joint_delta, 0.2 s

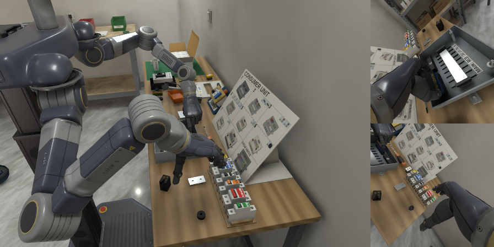R joints 87 65 -52 104 84 -95 -19, 402 -399 225, 0 0 -100, 90 43 0, 96, tips 15 -12 123, 21 106 124, 4 106 125, -13 107 122, -28 104 102. L joints 31 88 -111 84 122 -43 -56, 464 27 54, 0 0 -100, 1 100 0, 35, tips 16 -11 124, 16 -78 125, 6 -45 63, -11 -43 56, -22 -42 51. Torso joints 602. Base. Camera 315 -818 656, 13 82 -56, 98 -18 -4

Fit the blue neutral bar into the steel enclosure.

R501499499500499500500500 L500501500499500499501486t500498500i500503500m500500501r500500500l500500500 B500500500
